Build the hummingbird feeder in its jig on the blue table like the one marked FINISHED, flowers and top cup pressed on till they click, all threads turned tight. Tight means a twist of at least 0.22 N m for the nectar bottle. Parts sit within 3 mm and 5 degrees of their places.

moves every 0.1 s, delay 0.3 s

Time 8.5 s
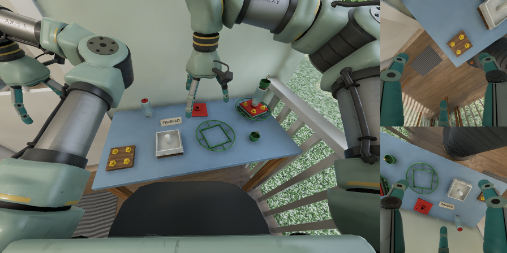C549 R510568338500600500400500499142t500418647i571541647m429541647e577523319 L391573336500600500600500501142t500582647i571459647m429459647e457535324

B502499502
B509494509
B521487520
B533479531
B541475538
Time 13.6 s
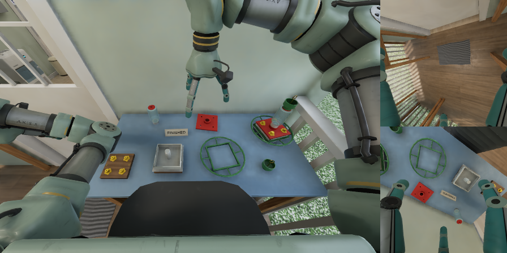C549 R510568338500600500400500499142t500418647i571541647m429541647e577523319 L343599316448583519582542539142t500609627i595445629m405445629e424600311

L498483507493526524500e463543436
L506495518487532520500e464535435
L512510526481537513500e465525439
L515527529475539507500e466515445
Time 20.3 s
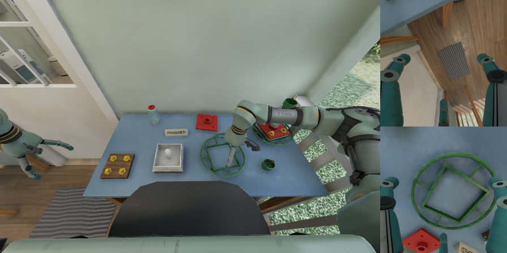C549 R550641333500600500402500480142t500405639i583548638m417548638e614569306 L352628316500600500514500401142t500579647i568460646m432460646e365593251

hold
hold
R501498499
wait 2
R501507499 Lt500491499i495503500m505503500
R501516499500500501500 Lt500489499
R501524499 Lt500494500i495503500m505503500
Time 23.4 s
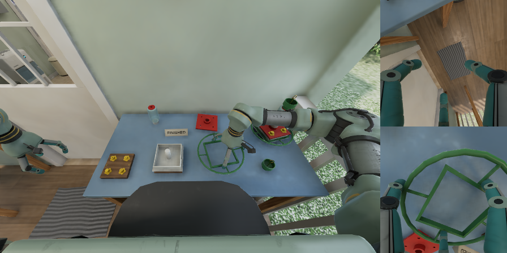C549 R543638332500600500402500483142t500416645i574542645m426543644e609569309 L352628316500600500514500401090t500555647i545474647m455474647e365593251

R440469492500505501500e447490527 Lt500491500i496502500m504502500
R439473491500505501500 Lt500488500i496502500m503502500
R437478491500505501500 Lt500497500i495503499m505503499
R435483491500505500500 Lt500498500i498501500m502501500
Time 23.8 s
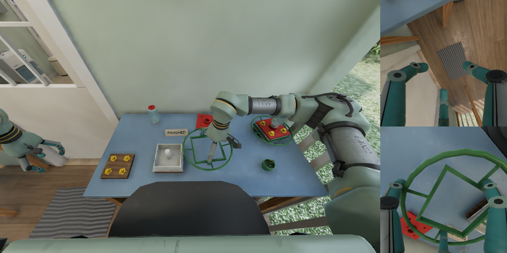C549 R524626330500600500401500489142t500416645i574542645m426543644e594564319 L352628316500600500514500401070t500547647i535480647m465480647e366593251

R434492491500505500500i483490506m519487507 Lt500497500i497502500m503502500
R436502491500505501500 Lt500491498i492505498m508505498
R445518492500504501500 Lt500499500i499501500m501501500
R456531494500504501500 Lt500500501i503498500m497498500
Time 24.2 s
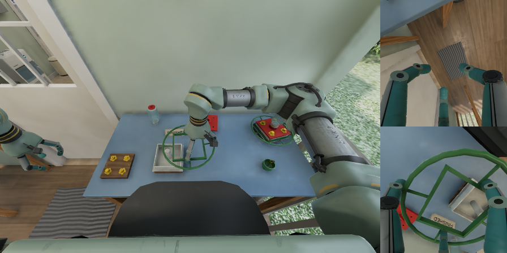C549 R503620328500600500400500494142t500416645i574542645m426543644e573561326 L353628316500600500514500401062t500542647i532481646m468481646e366592251

R473536495501503501500 Lt500502501
R486531497
R496519498501501501500
hold
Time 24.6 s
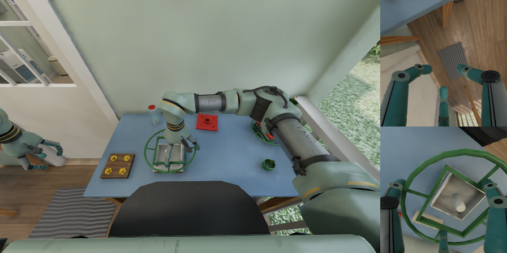C549 R487628326500600500400500499142t500416645i574542645m426543644e557568327 L353628316500600500514500401059t500539647i532482646m468482646e366592251

hold
hold
R501499499i484490506m518486507 L501499499
hold
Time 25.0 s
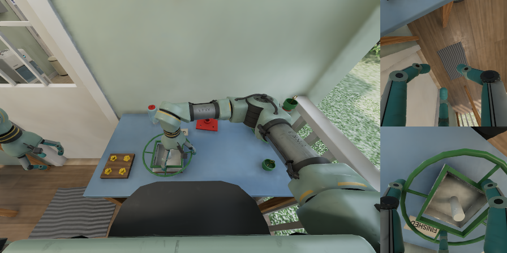C549 R485633325499600501400499500142t500416645i574542645m426543644e556572326 L353628316500600500514500401061t500538647i533481646m467481646e366592251

R501500499 Lt500491500i494504501m506504501
R501501499 Lt500488500i490506501m510506501
R501503499 Lt500488500i490506500
R501505499 Lt500495500i495503500m505503500
R501509499 Li498501499m502501499
R501514499 Lt500495499i493504498m507504498
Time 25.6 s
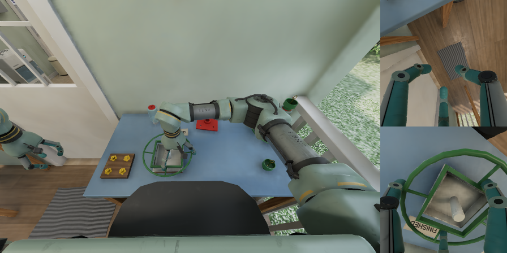C549 R485633325499600501400499500142t500415645i574542645m425543644e556572326 L353628316500600500514500401046t500529647i527484647m472484647e366592251

R501517499 Lt500499500i498501500m503501500
R501517499 Lt500495498i495503498m506503498
R501513499500500500500 Lt500502500i501499501m499499501
hold
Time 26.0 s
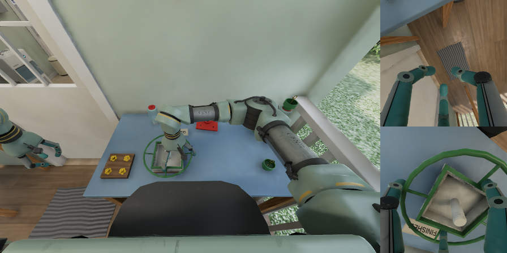C549 R485637326499600500400499500142t500415645i574542645m425543644e556575325 L353628316500600500514500401033t500524646i522488646m478488646e366592251

Rt499515505i485491505
hold
hold
Rt500507502i493495503m509493504
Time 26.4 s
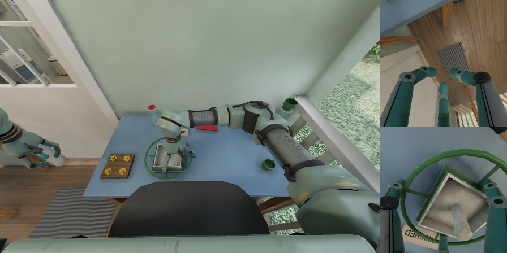C549 R485641326499600500400499500142t500415645i574543645m425543644e556577325 L353628316500600500514500401033t500525646i521488646m479488647e366592251

Rt500500499i500500501m501500500
Rt500499499i501501499m499501499
Rt500497499i502501499m498501499
R501499499t500496499i503502498m497501498
Rt500493496i506503496m494503496
Rm494503495
Ri503502497m497502498
hold
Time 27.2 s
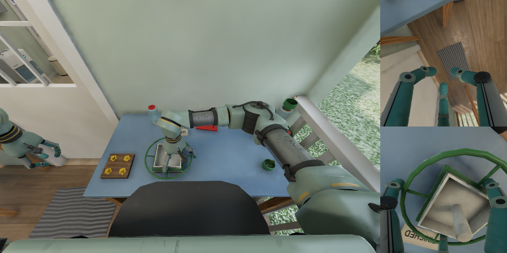C549 R485642326499600500400499500142t500411643i577545643m423545642e556577325 L353628316500600500514500401034t500525646i521488647m479487647e366592251

Rm501500501
R501493499 Lt500496500i496502500m504503500
R501484499
R504471504500499500500 Lt500496500i496502500
R510460512500496500500t500501501 Li497502499m504502499
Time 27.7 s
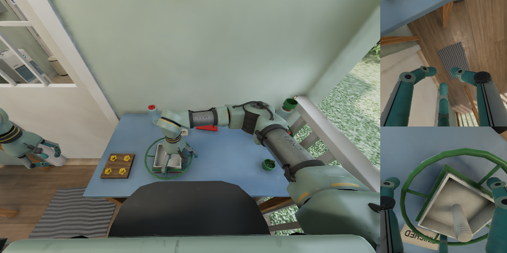C549 R485642326499600500400499500142t500406639i580547640m419547640e556577325 L353628316500600500514500401034t500525646i521488647m479487647e366592251

R519460526500492500500t500508506i494496505m508495506 Lt500494498i492505496m509505496
R529469539500489500500t500512507i490494507m511493507 Lt500499500i497502499m503502499
R536482550500488500500t500512506m512493506 Li501499501m498499501
R540491556500487500500t500510503i489494504m512493503 Li504498502
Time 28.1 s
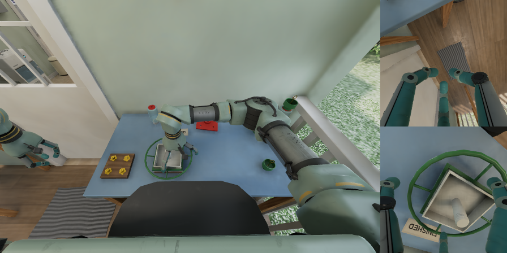C549 R487633328499600500400499498142t500407640i580547640m419547640e558569327 L353628316500600500514500401024t500521646i517490646m483491646e366592251

R541498557500487500500t500506501i490494502m509495501 Lt500501501
R541501557500486500500t500504500i489493500m510494500
R541505557500487500500t500503500i491494500m510495500
R541507557501486500500t500506500i491495500m510495500
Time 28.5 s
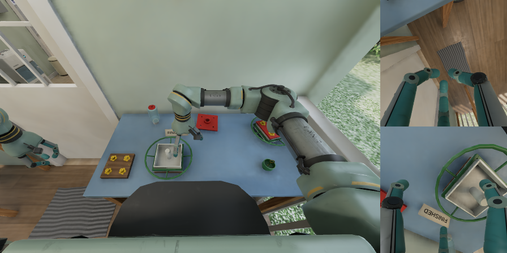C549 R498627344499600500401499484141t500421647i569540647m434538647e567563327 L353628316500600500514500401022t500520646i516491646m484491646e366592251

R541509557501487500500t500510500i490495500m510495500
R540512556501486500500t500510500i490495500m510494500
R539514554501487499500t500509500i491495500m509494500
R538518552501487499500t500508500i490494500m510494500
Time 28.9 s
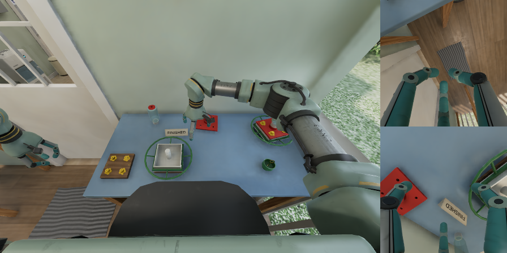C549 R511629363499600499405499469119t500427647i557533647m445532647e571561326 L353628316500600500514500401023t500520647i517490646m483490647e366592251

R532519544501489499500t500508500i490494500m510494500
R525520532501492500500t500509500i490494500m510494500
R515516518501495500500t500509500i490494500m510494500
R508510507t500510500i490494500m509495500
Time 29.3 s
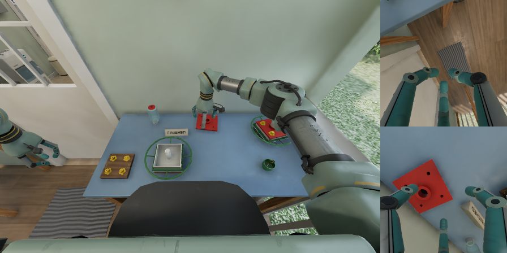C549 R523634381500600499411499455093t500439647i545526647m457525647e565564327 L353628316500600500514500401023t500520647i517490646m483490647e366592251

Rt500509500i495497500m505497500
Rt500511500i495497500m504498500
Rt500512500
Rt500502499i498498499m503499499
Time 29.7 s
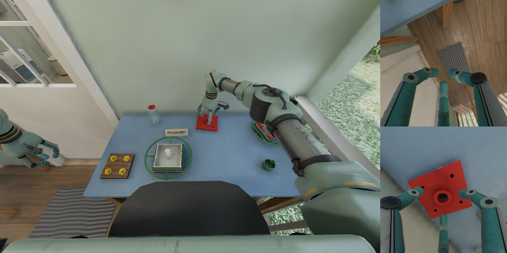C549 R528639388500600499413499450068t500450647i534520647m468519647e561567326 L353628316500600500514500401023t500520647i517490646m483490647e366592250

Rt500504499i492496498m507496498
R501499498t500505500i499500500m500500499
R501504499t500507499i495497499m504497499
R501510499t500511498i491494497m509495497
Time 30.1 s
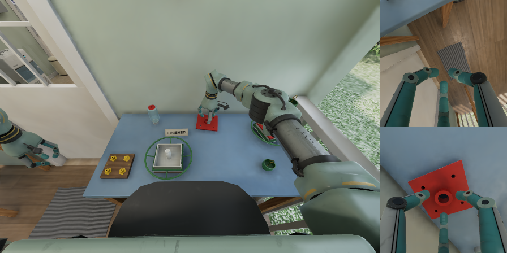C549 R528639388500600500413500450057t500460647i530517647m471517647e561567327 L353628316500600500514500401023t500520647i517490646m483490647e366592251

R501515498t500501500i503501500m497501501
R501515498t500502501i499500501m500500501
R501510498t500508501i499500502m500500502
R501505498500499500500i498499501m503499501
